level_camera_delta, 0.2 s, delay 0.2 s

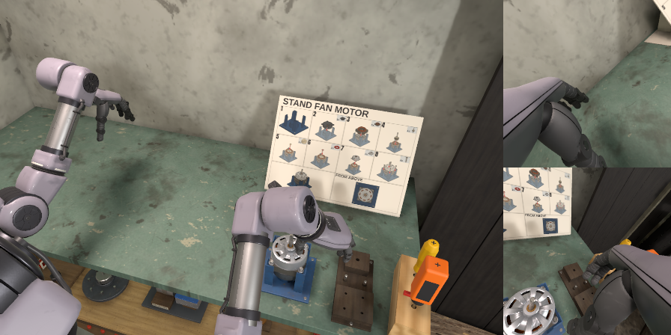R 153 620 485, -7 99 15, 95 1 32, 64, tips 15 6 124, 24 84 126, 5 85 125, -14 86 122, -36 84 110. L -374 574 857, 0 100 0, -44 0 -90, 96, tips 15 12 123, 26 -105 124, 5 -106 125, -16 -106 122, -40 -102 103. Base. Camera 810, 1 64 77, 100 -2 0

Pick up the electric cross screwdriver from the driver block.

R561469480496468495491t500508500i500496500m500496500r500495500l500498500 L500500500 B500500500
